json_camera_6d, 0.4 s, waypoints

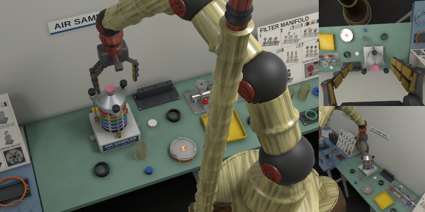R -149 -78 1517, -1 62 78, -94 27 -22, 122. Base. Camera 1500, 1 -62 -78
{"arm": {"position": [-0.149, -0.078, 1.517], "rotation": [0.343, 0.738, -0.581, -0.939, 0.265, -0.218], "gripper": 0.122}, "base": [0.000, 0.000, 0.000]}

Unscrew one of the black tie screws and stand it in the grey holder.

{"arm": {"position": [-0.145, -0.107, 1.534], "rotation": [0.212, 0.766, -0.606, -0.977, 0.160, -0.141], "gripper": 0.082}, "base": [0.000, 0.000, 0.000]}
